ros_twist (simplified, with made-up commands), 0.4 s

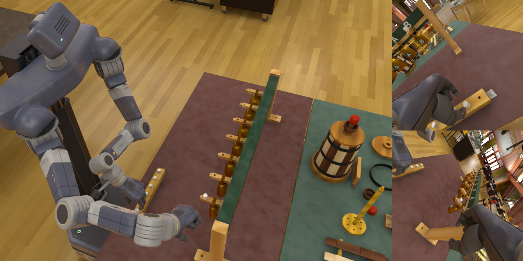R 639 -301 305, 34 1 -94, -3 100 0, 18, tips 15 24 125, 15 70 125, 6 43 74, -10 40 66, -22 39 60. L 364 -182 79, 0 0 -100, -100 0 0, 16, tips 15 -25 124, 15 -68 126, 6 -44 75, -10 -40 66, -22 -39 60. Base. Camera 815 -703 1256, -24 62 -75, 93 36 0

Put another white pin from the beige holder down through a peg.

right_twist: {linear: {x: 0.000, y: 0.000, z: 0.000}, angular: {x: 0.00, y: 0.00, z: 0.00}}
right_gripper: {position: 0.018}
right_thumb: {thumb_x: 0.000, thumb_y: 0.000, thumb_z: 0.000}
right_index: {index_x: 0.000, index_y: 0.000, index_z: 0.000}
right_middle: {middle_x: 0.000, middle_y: 0.000, middle_z: 0.000}
right_ring: {ring_x: 0.000, ring_y: 0.000, ring_z: 0.000}
right_little: {little_x: 0.000, little_y: 0.000, little_z: 0.000}
left_twist: {linear: {x: 0.001, y: 0.000, z: -0.068}, angular: {x: 0.00, y: 0.01, z: 0.00}}
left_gripper: {position: 0.007}
left_thumb: {thumb_x: 0.000, thumb_y: -0.013, thumb_z: 0.000}
left_index: {index_x: 0.001, index_y: 0.020, index_z: 0.000}
left_middle: {middle_x: 0.000, middle_y: 0.000, middle_z: 0.000}
left_ring: {ring_x: 0.000, ring_y: 0.000, ring_z: 0.000}
left_little: {little_x: 0.000, little_y: 0.000, little_z: 0.000}
cmd_vel: {linear: {x: 0.000, y: 0.000}, angular: {z: 0.000}}
